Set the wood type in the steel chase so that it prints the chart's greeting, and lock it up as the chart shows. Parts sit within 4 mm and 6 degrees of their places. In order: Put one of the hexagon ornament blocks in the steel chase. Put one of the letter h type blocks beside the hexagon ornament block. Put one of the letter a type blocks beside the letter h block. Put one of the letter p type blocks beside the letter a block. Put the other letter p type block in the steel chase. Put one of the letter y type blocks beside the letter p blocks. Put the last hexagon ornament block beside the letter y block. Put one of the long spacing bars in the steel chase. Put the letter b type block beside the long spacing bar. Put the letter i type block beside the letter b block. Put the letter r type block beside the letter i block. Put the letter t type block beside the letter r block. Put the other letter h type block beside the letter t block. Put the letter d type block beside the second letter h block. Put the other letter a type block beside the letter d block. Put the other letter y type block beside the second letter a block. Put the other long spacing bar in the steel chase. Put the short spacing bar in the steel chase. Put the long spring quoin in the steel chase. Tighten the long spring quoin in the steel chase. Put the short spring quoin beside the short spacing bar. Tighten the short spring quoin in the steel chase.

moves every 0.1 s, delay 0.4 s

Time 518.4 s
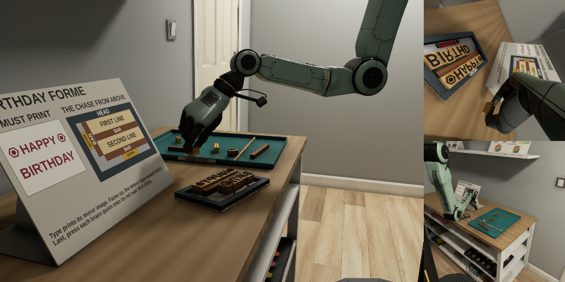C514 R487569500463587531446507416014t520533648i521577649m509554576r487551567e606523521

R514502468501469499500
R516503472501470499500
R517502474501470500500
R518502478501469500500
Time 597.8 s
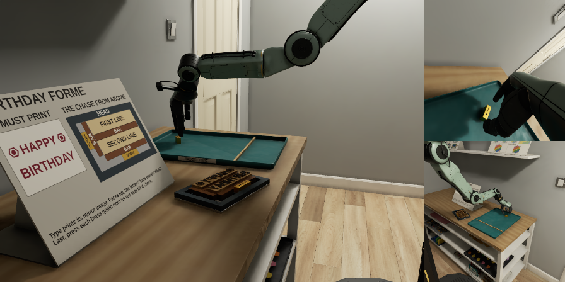C514 R470576586499600505475495597029t519523649i519588650m508552590r487548579e565504537

Rt500499500
hold
hold
hold
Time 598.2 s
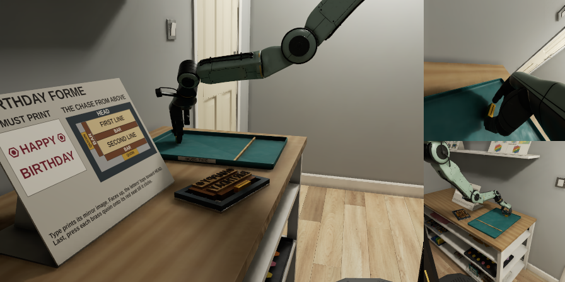C514 R470581586499600504475495597025t519525649i520586650m507552589r487548580e564503538

Rt500504500i500497500
Rt500506500i500495500
hold
Rt500505500i500495500
Rt500504500i500495500
Rt500500499i500499500
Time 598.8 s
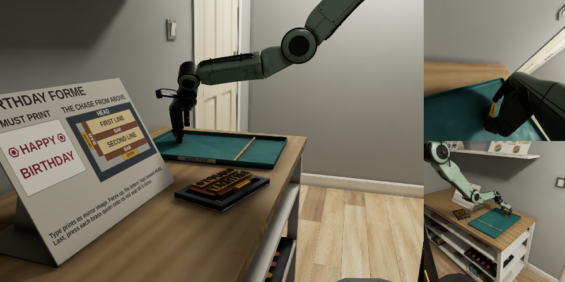C514 R470581586499600505475495597025t519525649i520587650m508552590r487548580e564503538

Rt500504499i500496499m500500499r500500499
Rt500508498i501492498m500500496r500500496
Rt501510498i502490498
Rm500500496r500500496
R500496500t501510498i501490498m500500496r500500497
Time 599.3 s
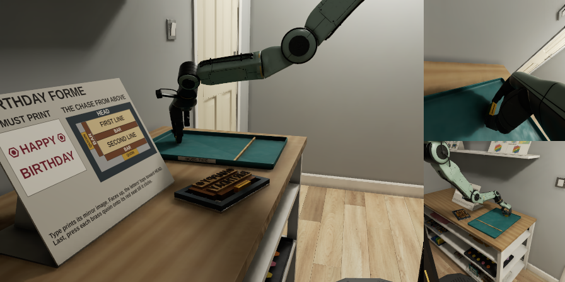C514 R470581586499600505475495597018t519530649i520583650m508552590r487548580e564503538

R500489500m500500496r500500497
R500481499m500500496r500500497
R501476496m500500496r500501497
R503479486
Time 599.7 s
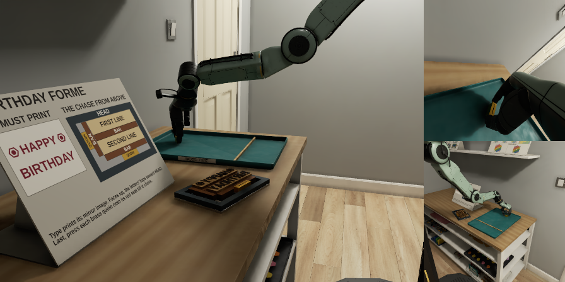C514 R470581586499600505475495597017t519531648i521581650m508552586r487548576e564503538

R505488472500499500500m500500496r500501497
R507495460
R509499451500499500500m500501497r500501497
R510499447499498500500
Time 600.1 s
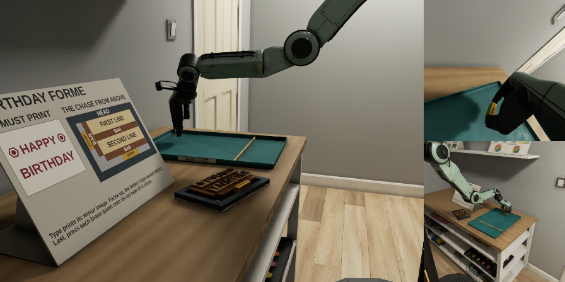C514 R470572584498600505475495597017t519531648i520581650m508552580r487549572e567506536

R510499447499497500500
R509499447499497500500m500501500r500502499
R509500447499497500500
R509500447499496501500
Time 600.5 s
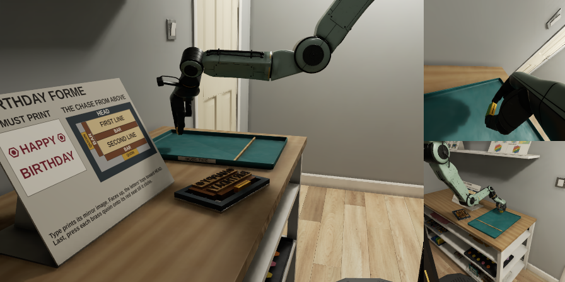C514 R473570565497600505473495596017t519531648i520581650m508553576r487550568e574511527

R510501447499495501500
R510500447499494502500
R510501447498493502500
R510501447498492502500
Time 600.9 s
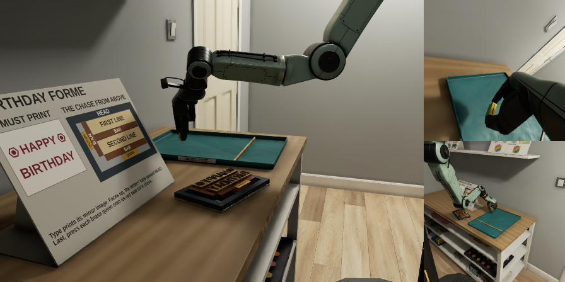C514 R477570542496600504469495595018t519531648i520581650m508554576r487552567e580514519

R510501447498491502500
R510502447498490502500
R509502448498489503500
R510502448497488503500
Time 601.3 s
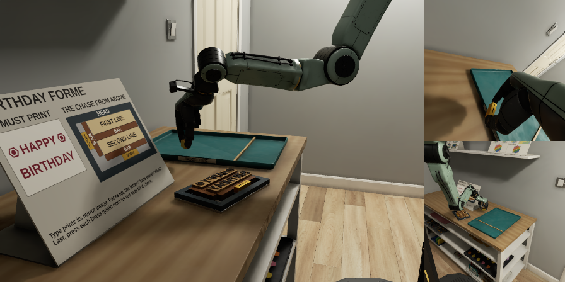C514 R482570518493600502460495591018t519531648i520581650m508554576r487552567e586516512

R510503448496488503500
R510503448496487503500
R509503448497486503500
R509503449496486503500
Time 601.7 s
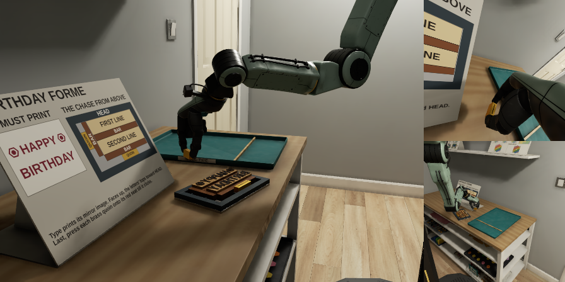C514 R485570497489599499448495585018t519531648i520581650m508554576r487552567e590517508

R509503451496486503500
R508503460496488502500
R506502472497492501500
R503501485498496501500
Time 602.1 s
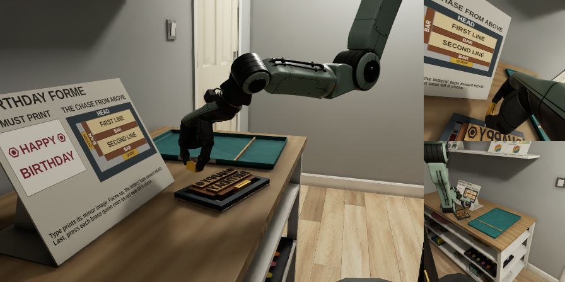C514 R489572473485599493432495574018t519531648i520581650m508554576r487552567e594518504

R500500495
R500500500499499500500
hold
hold
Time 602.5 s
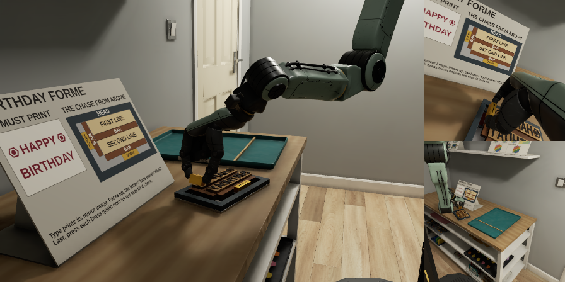C514 R492573455484598486421496561018t519531648i520581650m508554576r487552567e597518501

hold
R500502500500501500500
R500505500
R500508500500501500500
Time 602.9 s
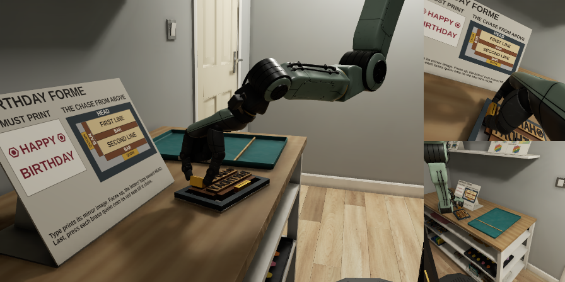C514 R493573454483597484420496560018t519531648i520581650m508554576r487552567e597518501

R501510500500501500500
R501508501
R501505501501501500500
R501503502
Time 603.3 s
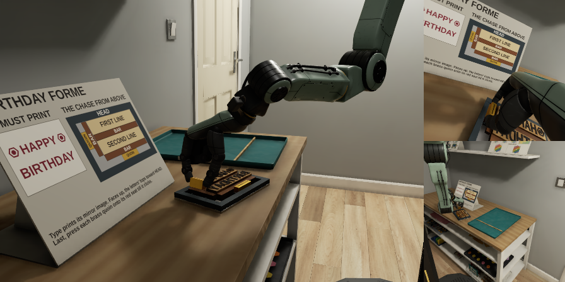C514 R493574454483597484421496561018t519531648i520581650m508554576r487552567e597518501

R501500502502500499500
R500500500505500496500
R498500497507500494500
R498500497509500493500
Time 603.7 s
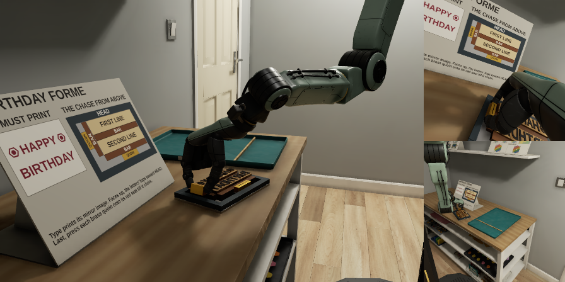C514 R493578454483597486421495562018t519531648i520581650m508554576r487552567e597518500

R498501497509500493500
R498501496507501494500
R498501497506501496500
R499500499503500498500
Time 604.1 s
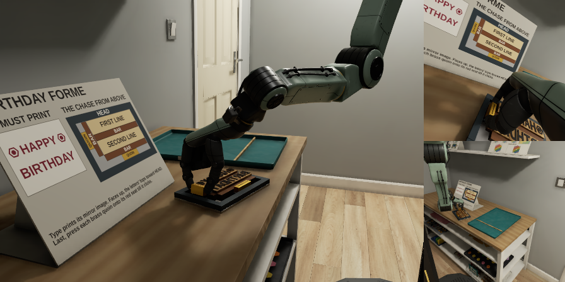C514 R493578454489599493421496561018t519531648i520581650m508554576r487552567e593516497

R500501500
R500502501499500500500
R500502501499500501500
hold
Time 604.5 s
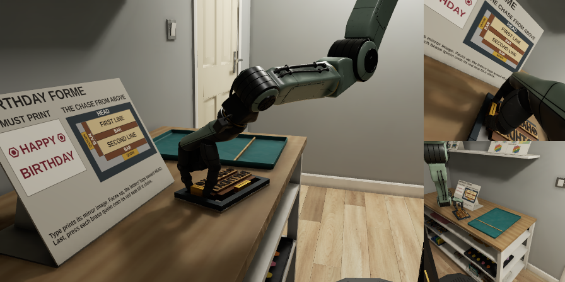C514 R492579453497600504421495562018t519531648i520581650m508554576r487552567e586511491

Rt502510498
hold
hold
Rt501505499i501495499
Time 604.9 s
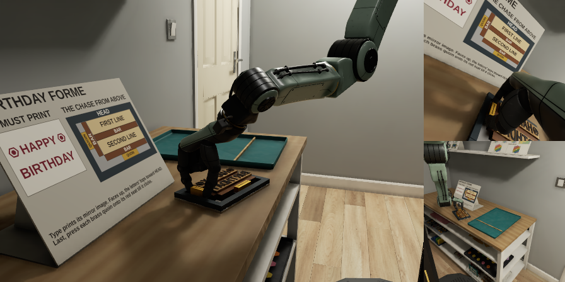C514 R492580453497600503421495561018t519531648i520581650m508554576r487552567e586511491

Rt499500500i500500501
Rt499499500i500501500
hold
Rt500499500i500500499
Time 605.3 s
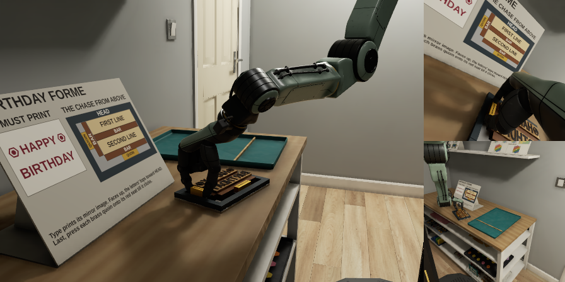C514 R492580453497600503421495561018t520531648i520581650m508554576r487552567e587511491

Rt500499500i500501500
Rt500497500i499503500
Rt500498500
Rt500499500i500502500m500499503r500499503
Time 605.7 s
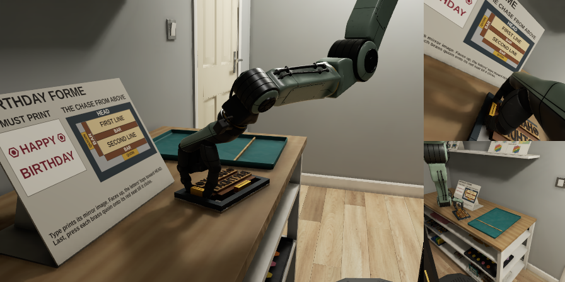C514 R492580453497600503421495561020t519529649i520583650m508554576r487552567e587511491

Rm500499506r500498506
R500498500m500498509r500499506
R500495500m500499508r500499506
R500492500m500500507r500499506
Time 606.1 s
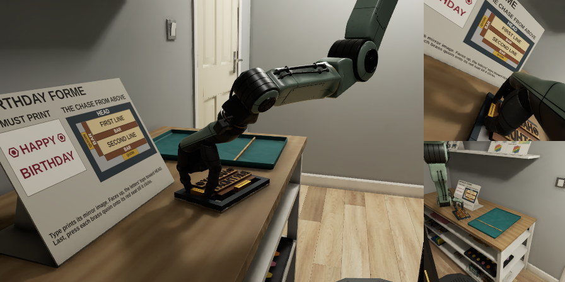C514 R492579453496600503421495561024t519527649i519586650m508554577r487552568e587511491

R500492500m500500503r500498505
R501494500m499501503r500498504
Rr500499502
hold
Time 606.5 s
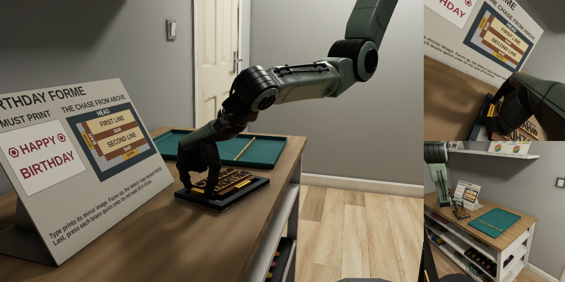C514 R492578453496600503421495561023t519527649i520586650m508552586r487550575e587511491

hold
Rt500503500i500496500
Rt500505500i500494500
Ri500494500
Rt500504500i500494500
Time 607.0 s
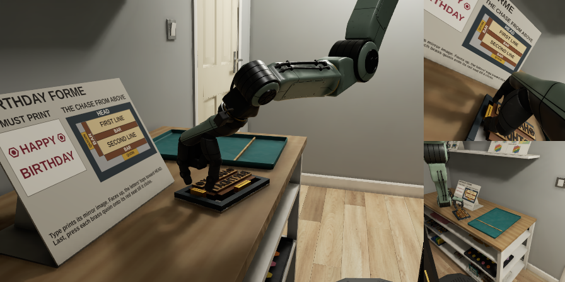C514 R492576453497600503421495561023t519527649i520586650m508553589r487548580e587512491

Rt500504500i501494500
Ri501494500
Rt500504500i501494500
Rt500504500i500494500
Rt500504500i500494500
